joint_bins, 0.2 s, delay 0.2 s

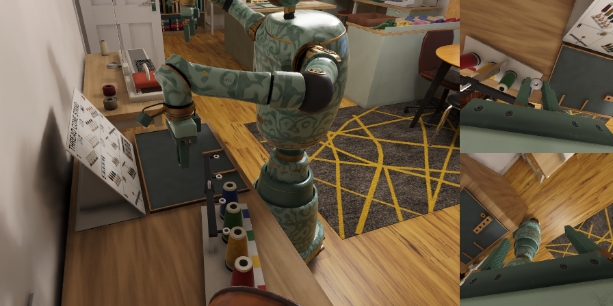R joints 157 75 -122 115 -118 137 -172, 360 -385 335, 0 0 -100, -34 -94 0, 110. L joints 113 62 -99 82 136 -117 65, 517 431 229, 1 0 -100, 11 -99 1, 23. Torso joints 325. Base. Camera 581 1083 666, -23 -81 -54, -96 26 1

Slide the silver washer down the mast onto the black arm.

128 128 128 128 128 128 128 255 136 136 130 114 135 109 118 0 128 128 128 128
